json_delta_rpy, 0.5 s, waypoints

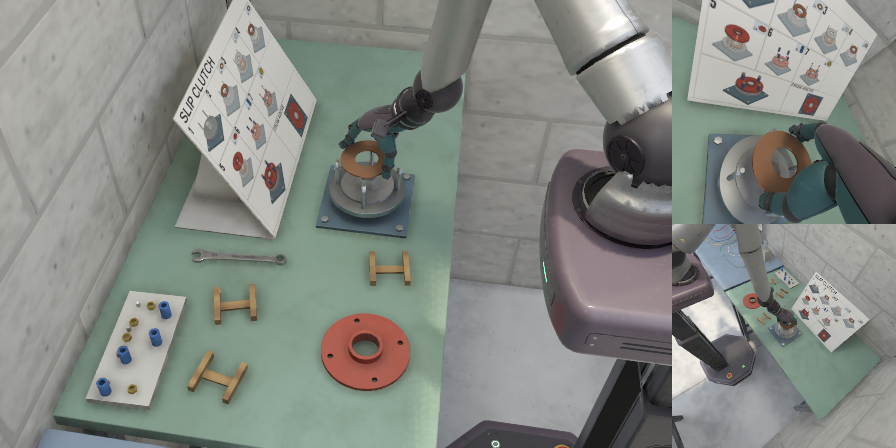R 403 -317 978, -4 2 -100, 82 -58 -4, 90, tips 22 18 126, 23 123 116, 3 122 124, -9 33 67, -20 33 62. Base. Camera 308 679 1875, 11 -68 -73, -99 -16 0

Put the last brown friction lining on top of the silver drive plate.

{"arm": {"position": {"x": -3.1, "y": -0.2, "z": -14.7}, "rotation": {"roll": 1.6, "pitch": -3.4, "yaw": 0.0}, "grip": 0.78, "thumb": {"thumb_x": -0.1, "thumb_y": 3.2, "thumb_z": -0.2}, "index": {"index_x": 0.2, "index_y": 3.0, "index_z": -2.2}, "middle": {"middle_x": 0.3, "middle_y": -2.9, "middle_z": 0.6}, "ring": {"ring_x": -0.2, "ring_y": -0.7, "ring_z": 0.3}, "little": {"little_x": 0.5, "little_y": 0.1, "little_z": -0.2}}, "base": {"forward": -0.1, "left": -0.1, "turn_left": 0.0}}
